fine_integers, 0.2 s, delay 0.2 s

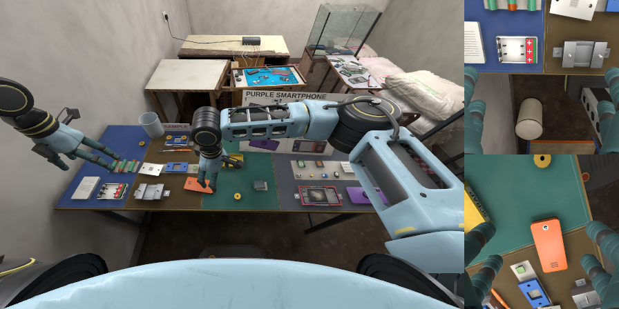R 368 57 129, 0 0 -100, -93 38 0, 82, tips 19 -50 131, 19 48 131, -19 48 131, -19 -48 131. L 366 416 210, 0 0 -100, 0 -100 0, 112, tips 19 66 131, 19 -66 131, -19 -66 131, -19 66 131. Base. Head 0 55. Camera 125 3 593, 57 0 -82, 0 -100 0
36800,5651,12871,17477,-26046,-9,8188,1857,-4969,13096,1857,4839,13147,-1857,4840,13147,-1857,-4840,13147,36643,41630,21040,31395,-8,-35,11170,1854,6605,13107,1857,-6605,13106,-1857,-6605,13106,-1857,6606,13105,0,0,0,3,9590

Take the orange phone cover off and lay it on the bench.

37186,6296,12674,19968,-24270,55,8350,1857,-5020,13088,1857,4951,13136,-1857,4951,13136,-1857,-4951,13135,36633,41596,21038,31403,-8,-21,11170,1854,6605,13107,1857,-6605,13106,-1857,-6605,13106,-1857,6606,13106,-13,7,-1,8,9592
